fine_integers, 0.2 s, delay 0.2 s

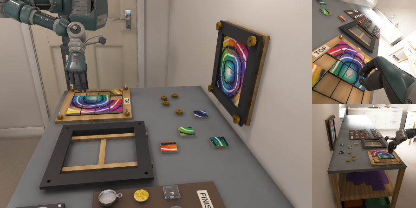R 250 -543 67, 1 -1 -100, 32 -95 1, 4, tips 15 37 124, 23 56 125, 6 57 125, -10 40 66, -22 39 60. Base. Camera 719 -1346 452, -18 87 -46, 98 21 2
25040,-54273,6674,30888,5076,196,434,1474,3686,12414,2345,5588,12503,627,5654,12521,-998,4012,6638,-2170,3898,6003,0,0,0

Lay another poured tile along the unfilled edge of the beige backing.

25150,-54383,7149,30909,5082,151,1203,1474,3086,12414,2345,6288,12503,627,6254,12521,-1003,4020,6669,-2131,3903,6022,19,-6,4
